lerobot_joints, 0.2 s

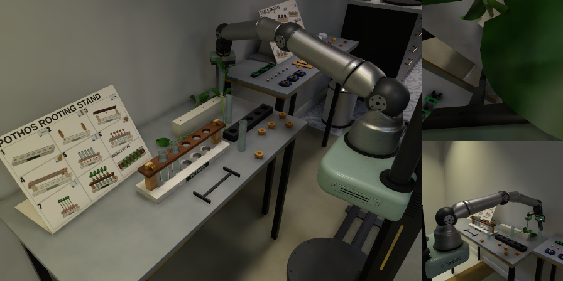R joints 12 71 -8 36 0 61 32, 781 -219 897, 17 -18 -97, 72 69 0, 29. Torso joints 538. Camera -62 992 1523, 49 -66 -57, -80 -60 0
{"j1.pos": 12.0, "j2.pos": 70.5, "j3.pos": -7.8, "j4.pos": 36.3, "j5.pos": -0.2, "j6.pos": 61.4, "j7.pos": 32.2, "grip.pos": 26, "t1.pos": 538.3}

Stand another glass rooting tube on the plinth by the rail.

{"j1.pos": 12.0, "j2.pos": 69.1, "j3.pos": -7.8, "j4.pos": 36.7, "j5.pos": -0.3, "j6.pos": 62.4, "j7.pos": 32.1, "grip.pos": 1, "t1.pos": 538.4}
